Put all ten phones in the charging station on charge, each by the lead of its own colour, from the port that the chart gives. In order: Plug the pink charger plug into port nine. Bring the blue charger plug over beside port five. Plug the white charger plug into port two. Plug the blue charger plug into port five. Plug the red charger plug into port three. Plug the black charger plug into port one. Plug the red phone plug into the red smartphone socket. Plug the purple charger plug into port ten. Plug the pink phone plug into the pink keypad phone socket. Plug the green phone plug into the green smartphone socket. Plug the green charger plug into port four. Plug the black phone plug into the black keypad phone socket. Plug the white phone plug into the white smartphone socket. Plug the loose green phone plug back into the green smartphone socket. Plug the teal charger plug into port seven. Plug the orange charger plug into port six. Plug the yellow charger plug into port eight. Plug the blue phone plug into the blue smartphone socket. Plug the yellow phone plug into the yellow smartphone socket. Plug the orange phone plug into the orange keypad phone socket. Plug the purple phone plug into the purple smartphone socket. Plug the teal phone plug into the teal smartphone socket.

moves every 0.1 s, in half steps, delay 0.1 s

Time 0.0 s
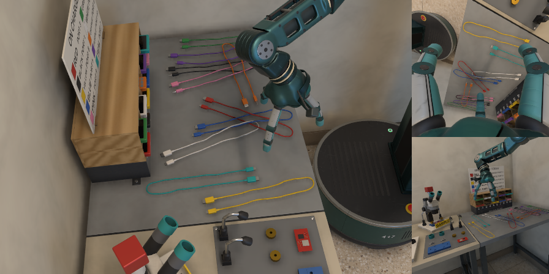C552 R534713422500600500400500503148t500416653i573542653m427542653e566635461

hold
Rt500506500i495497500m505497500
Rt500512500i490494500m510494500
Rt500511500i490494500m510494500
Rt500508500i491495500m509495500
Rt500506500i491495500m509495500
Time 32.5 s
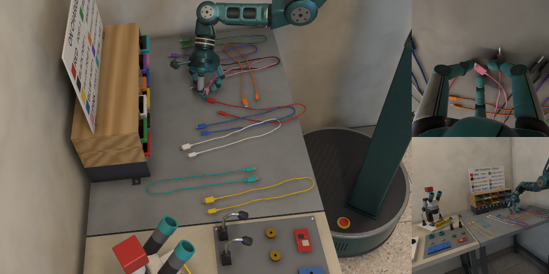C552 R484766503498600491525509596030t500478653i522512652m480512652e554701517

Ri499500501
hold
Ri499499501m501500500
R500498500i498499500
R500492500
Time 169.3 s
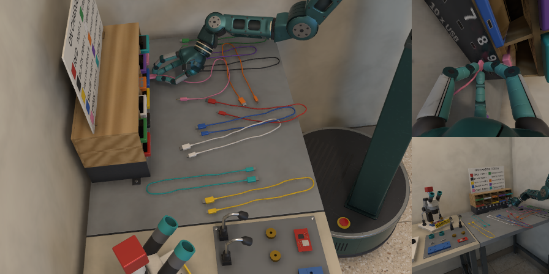C552 R447759515408539491472454584010t500488653i513508653m489506653e558717521

R486496498
R486496498
R484496500
R482498499
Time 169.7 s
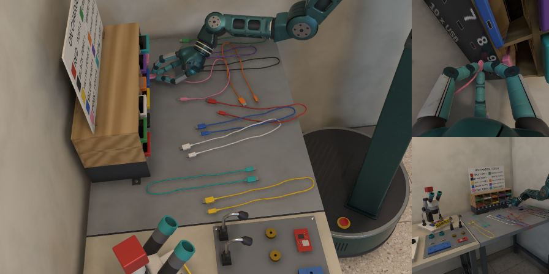C552 R446758515409540491472454584010t500488653i513508653m489506653e557717521

R482498499499500502500t500499499
R482496499m501500499
R482496497t500498498
hold
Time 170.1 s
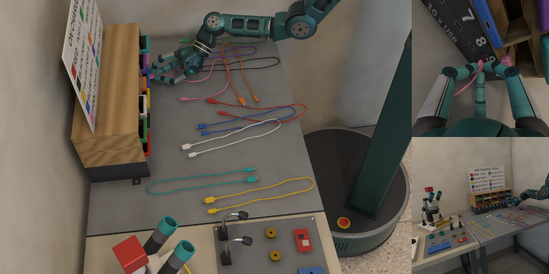C552 R445758515409540491472454585010t500488652i513508653m489506652e556716521

Rt500499500
Rt500501502m501500501
hold
hold
Rt500501500
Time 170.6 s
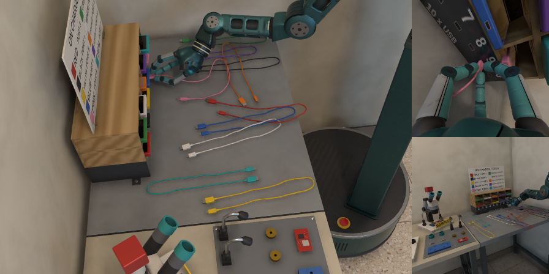C552 R445758515409540491472454585010t500488653i513508653m489506652e556716521

Rm501499501
hold
Rt500501500
hold
R490498499
R494500500t500499500m499500500
R498500499t500498500i501501500m499501500
R500502500t500498500i502501500m498501500
R502502501t500497500i503502500m497502500
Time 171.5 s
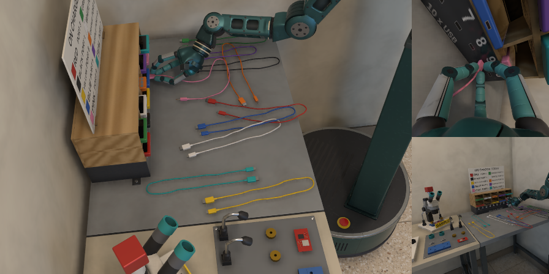C552 R445758515408539491473454584011t500487653i514508653m489506652e557717521

R504500501t500493500i505503500m493504500
R512498501t500492500i505503500m492505500
R522498502i503502500m495503500
R532494503t500498500i501500500
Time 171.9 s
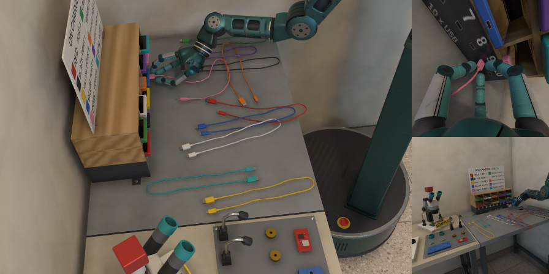C552 R447758515408539491472454584025t500479653i519511652m482510652e559718521

R536488504
R526490503
hold
hold
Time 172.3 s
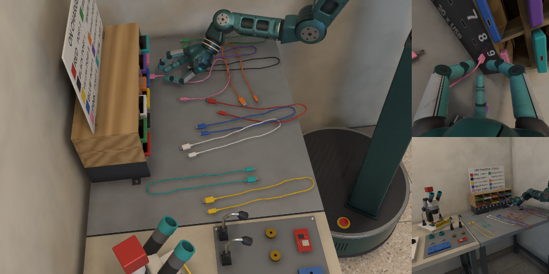C552 R453757516408539491473454584027t500478653i519511652m481511652e565720520

R498500499
hold
hold
hold
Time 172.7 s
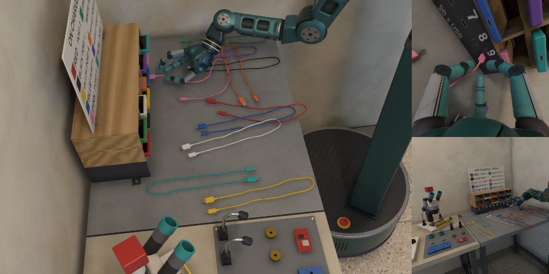C552 R453757516408539491473454584027t500478653i519511652m481511652e565720520

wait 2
Rt500502500i499499500m501499500
Rt500506500i496498500m504498500
Ri496498500
Rt500506500i496497500m504498500
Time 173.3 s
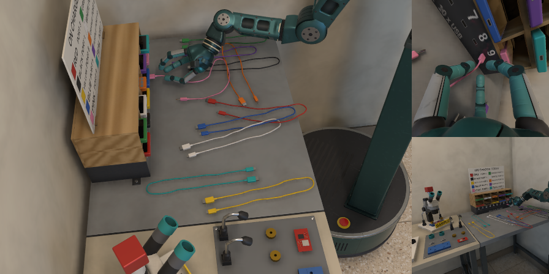C552 R453757516408539491473454584021t500482653i517510653m483510652e565720520

Rt500506500i496497500m504497500
Rt500505500i496497500m504497500
Ri495497500m505497500
Rt500502499i497499499m502499499
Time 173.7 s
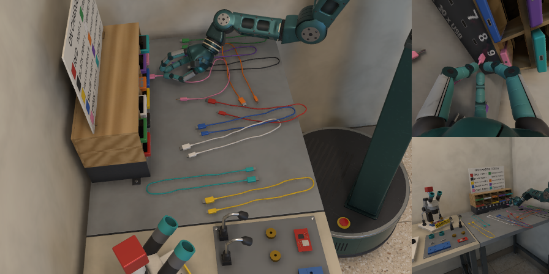C552 R453757516408539491473454584010t500489653i512507653m488507653e565720520

Rt500506497i494496496m506496496
Rt500501500i498499500m501499500
Rt500499501i500500501
Rt500498501
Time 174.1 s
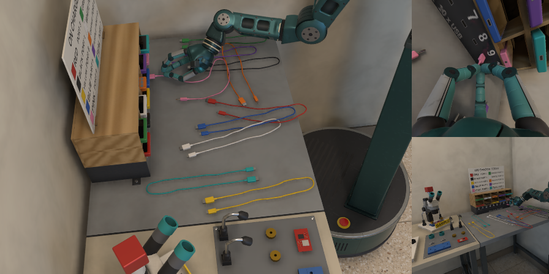C552 R453757516408539491473454584004t500490652i509505652m491505652e565720520

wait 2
R500502500
Re498490501
Re496478501
Re493468502
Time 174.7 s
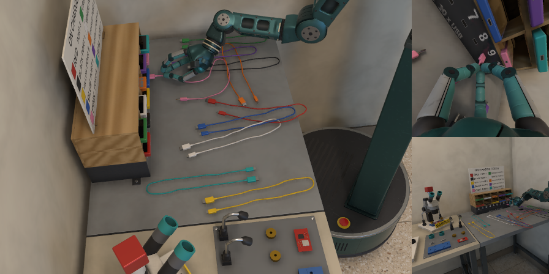C552 R453757516408539491473454584004t500490652i509505652m491505652e565718520

Re493462502
Re491460502
Re491460504
R500500500e489462503
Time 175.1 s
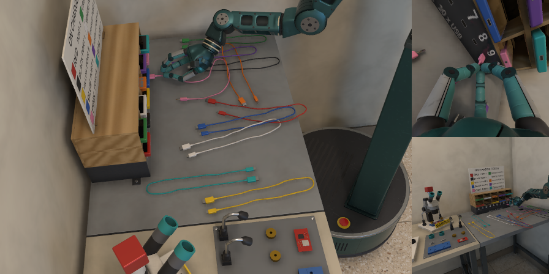C552 R453757516408539491473454584004t500490652i509505652m491505652e563710520

Re489466503
R500498500e491472502
Re495484503
hold
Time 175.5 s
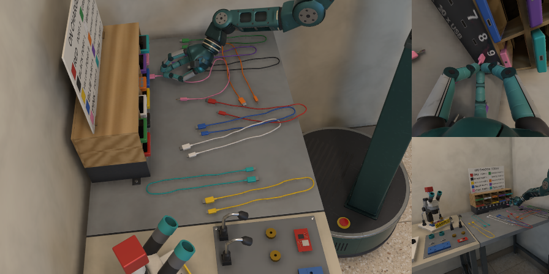C552 R453757516408539491473454584004t500490652i509505652m491505652e561704521

hold
hold
hold
R513478491498498499500
R524458480497496497500
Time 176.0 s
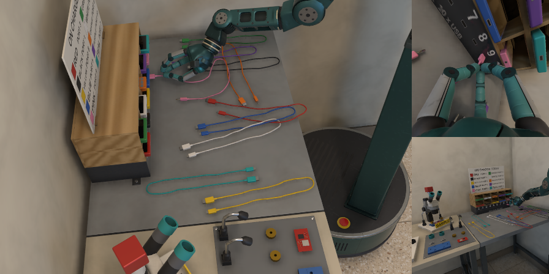C552 R455754514409539490472455585004t500490652i509505652m491505652e563705520

R538456455493494488500
R544466431490490476500
R546474417490488462500
R543480413495488451500
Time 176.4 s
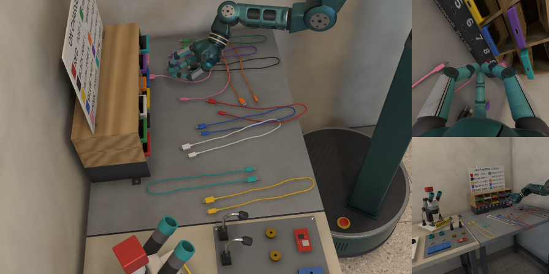C552 R464747500420557482458467585004t500490652i509505652m491505652e569707517

R540484411502490442500
R539488413507492438500
R537488415514492437500
R535488419519492439500
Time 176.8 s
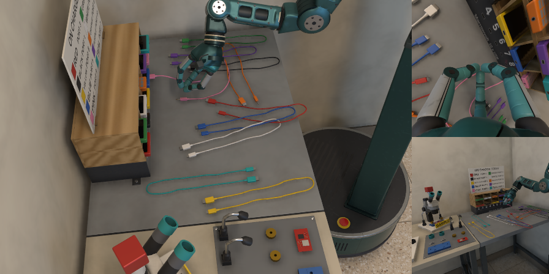C552 R472746484448583482444482581004t500490653i509505652m491505652e558703511

R532492422523490440500
R531496428525490443500
R524506444519492455500
R517514463512496472500
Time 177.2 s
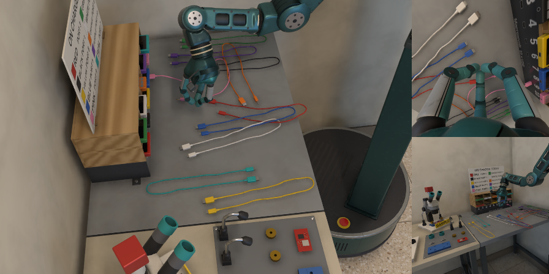C552 R480746470485599496434493575004t500490653i509505652m491505652e541691500

R509512484506498485500
hold
hold
R500500500498500501500
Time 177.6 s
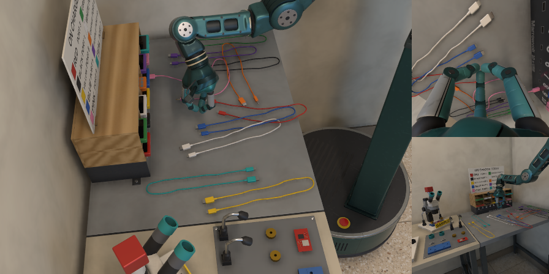C552 R481747468491600498433495574004t500490653i509505652m491505652e538688498

R500500500
hold
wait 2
Rt500496500i503502500m497502500
hold
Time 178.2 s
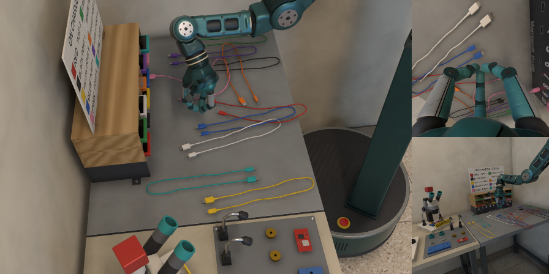C552 R481747468491600498433496574005t500489652i509505652m490506652e539688498

hold
Rt500496499i503502500m497502500
Ri503502500
Rt500496499i503502500m497502499
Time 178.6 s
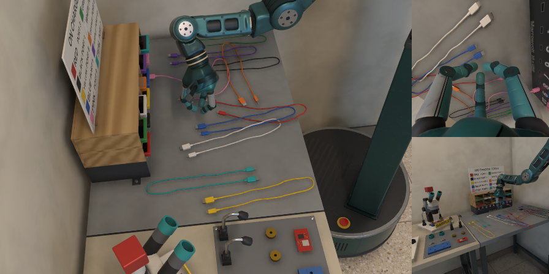C552 R481747468491600498433496574015t500484652i513508652m487508652e539688498

Rt500494501m497502500
Rt500494501m497502500
Rm496502501
Rm496502500
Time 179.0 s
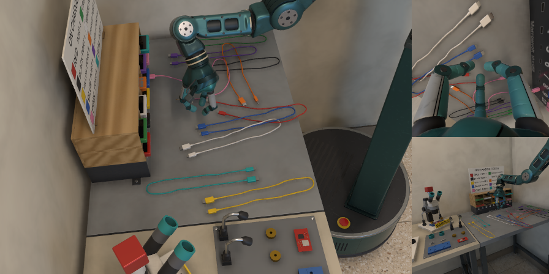C552 R481747468491600498433496574024t500477652i515509652m483510652e539688498

Rm496502500
hold
R500504500
R500528500
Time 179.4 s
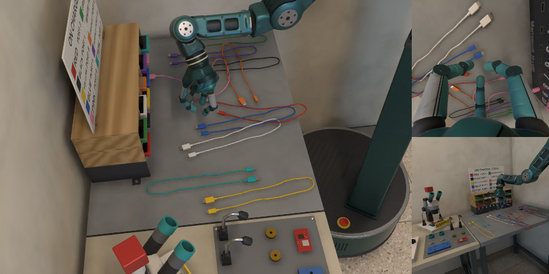C552 R481748467491600498433496574026t500477652i515509652m480512652e539688498

R499556498
R499570498
R499568498500502500500
R500550500
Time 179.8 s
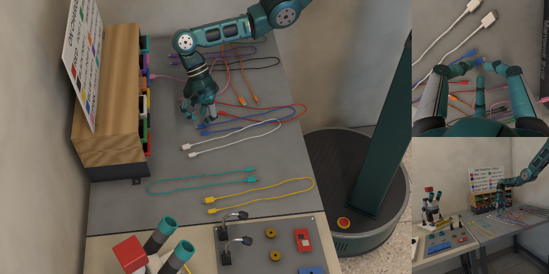C552 R481761467491600498433496575026t500477652i515509652m479512652e536686497

R500530500502500501500
R500516500
R500510500
Rt500497501
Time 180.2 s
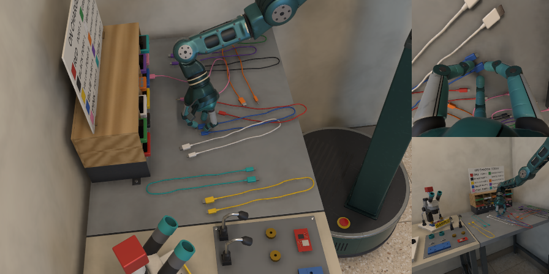C552 R481765467491600498433495574025t500479651i515509652m479512652e534683497

R499510502t500495502
Rt500493503
Rt500491504
Rt500490504
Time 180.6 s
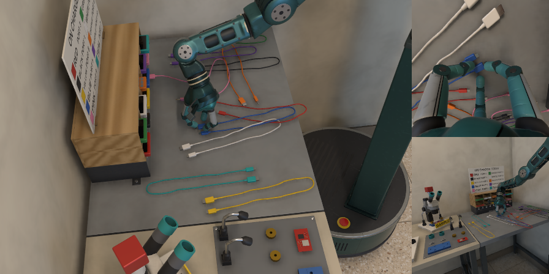C552 R481765467491600498433496574025t500478651i515509652m479512652e533683497

Rt500489504
Rt500489504
hold
R504508499
R504506499t500491503
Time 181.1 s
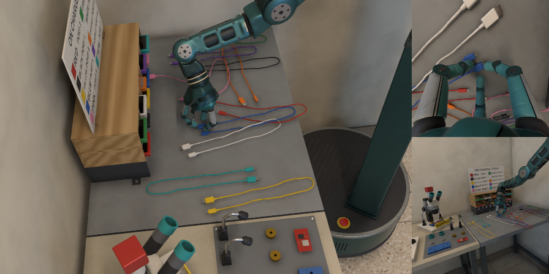C552 R480764467491600498433496574027t500476653i515509652m479512652e534683497

Rt500493502
Rt500495501
Rt500498500
Rt500499500
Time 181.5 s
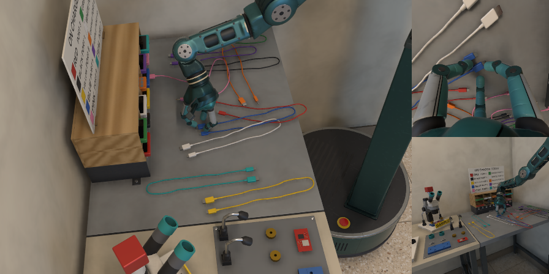C552 R480764467491600498433495575028t500475653i515509652m479512652e534684497

Rt500502500m505497501
Rt500505502
hold
Rm505497499
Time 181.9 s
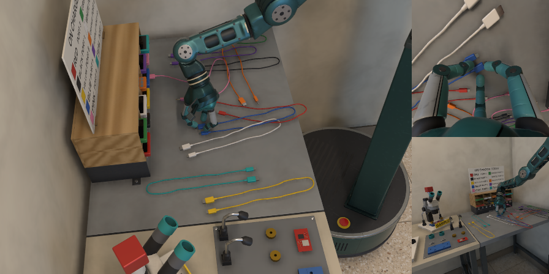C552 R481765467491600498433495574020t500482653i515509652m484509653e534684497

R500506500500500500500t500500501
Rt500501501
Ri501500501m502499500
Rm504498499
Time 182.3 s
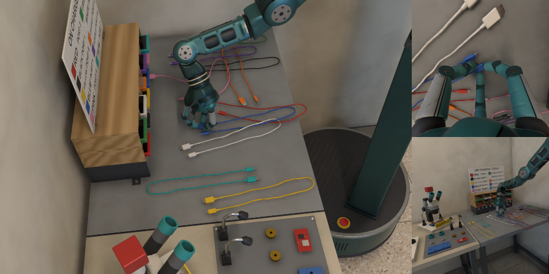C552 R481765467491600498433495574017t500482654i515509652m486508653e534684497

Rt500502500i502501501m505497499
Ri502501501m505497499
hold
hold
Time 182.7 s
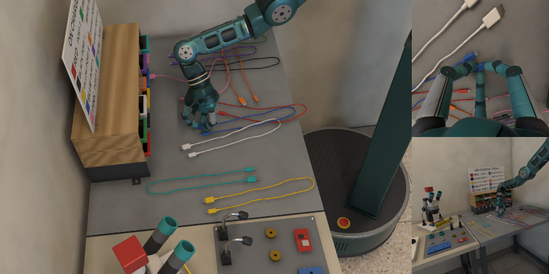C552 R481765467491600498433495574016t500482655i516509653m489507653e534684497

Rm502499498
Ri501500500m501500498
R500498500
R500492500
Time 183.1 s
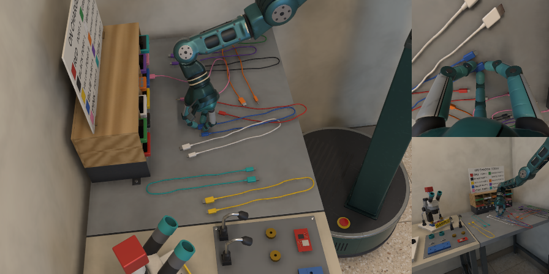C552 R481765467491600498433495574016t500482655i516509653m489507652e534684497

R500480500i499499499m499501501
R500474500i499499500m498501502
hold
R502496501
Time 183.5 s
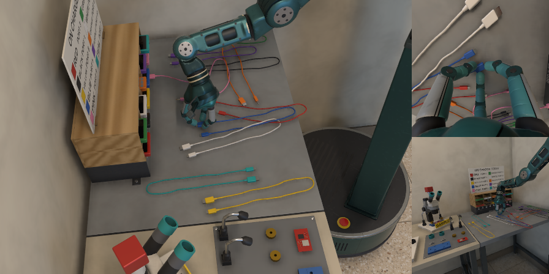C552 R481761467491600498433495574016t500484655i516509653m487508653e536686497

Rm501499499
hold
Ri495497500
hold
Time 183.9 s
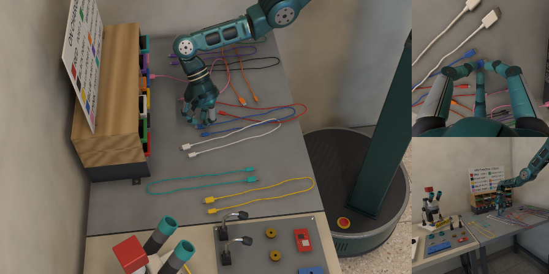C552 R481761467491600498433495574015t500484655i515508653m488507653e536686497

Ri495497500
hold
hold
hold
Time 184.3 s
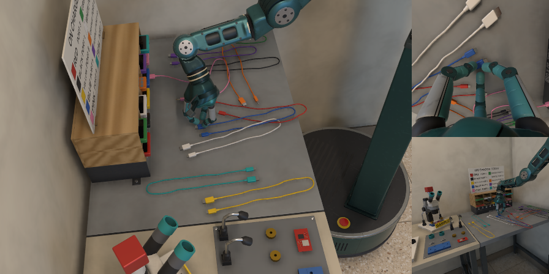C552 R481761467491600498433495574011t500484655i509505653m488507653e536686497

hold
hold
Ri499500500
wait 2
R500508500
R499518502
R499522502
R498520499
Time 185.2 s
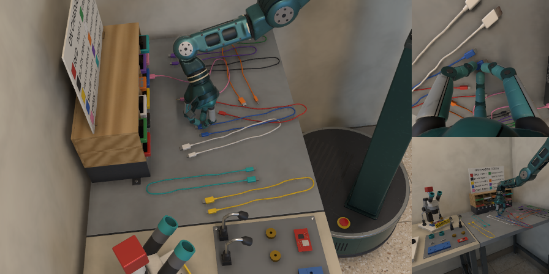C552 R481764467491600498433495574011t500484654i509505653m488507653e535685497

R498512499
Ri502501501
Ri504502502
Ri506503503
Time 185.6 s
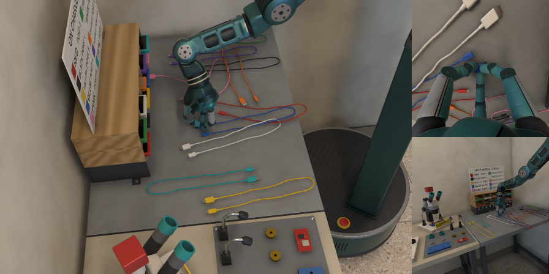C552 R480765467491600498433495574009t500484654i507504651m488507653e534683497

Ri505503503
Ri502501501
Rt500499500i501500500
Rt500498500i501501500m499501500
Rt500497500i502501500m498501500
Rt500497500i503502501m497502500
Rt500495499i508505501m494503500
